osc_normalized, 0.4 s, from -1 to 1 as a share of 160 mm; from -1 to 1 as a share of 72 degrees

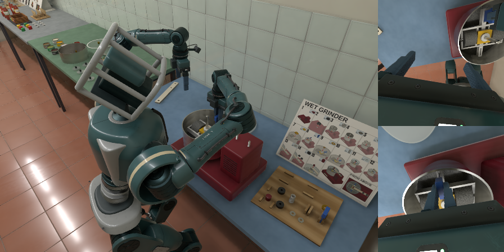R 459 87 214, 0 2 -100, 23 -97 -2, 13. L 360 249 353, -1 0 -100, -18 -98 0, 110. Base. Camera -78 -680 952, 34 68 -65, 88 -47 -4

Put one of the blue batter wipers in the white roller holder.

[-0.007, 0.008, -0.179, 0.000, 0.001, 0.014, 1.00, 0.000, 0.000, 0.000, 0.000, 0.000, 0.000, -1.00, 0.000, 0.000, 0.000]
